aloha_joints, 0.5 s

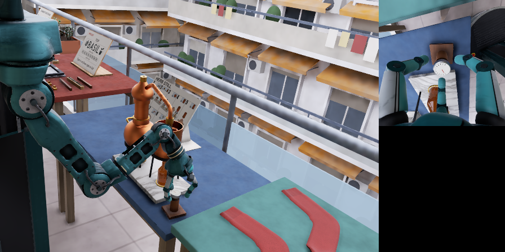R joints -71 23 102 -23 -92 -150, 268 417 88, 0 0 -100, -84 -55 0, 62, tips 0 -40 152, 34 19 153, -35 20 153. Torso joints 583. Base. Camera 865 -434 822, -51 76 -41, 80 60 11
[-1.244, 0.401, 1.781, -0.410, -1.598, -2.611, 0.42, 0.000, -0.040, 0.152, 0.034, 0.019, 0.153, -0.035, 0.020, 0.153, 0.583, 0.000, 0.000, 0.000]

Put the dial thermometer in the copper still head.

[-1.244, 0.401, 1.781, -0.410, -1.599, -2.611, 0.30, 0.000, -0.031, 0.151, 0.023, 0.013, 0.150, -0.022, 0.013, 0.150, 0.583, 0.000, 0.000, 0.000]
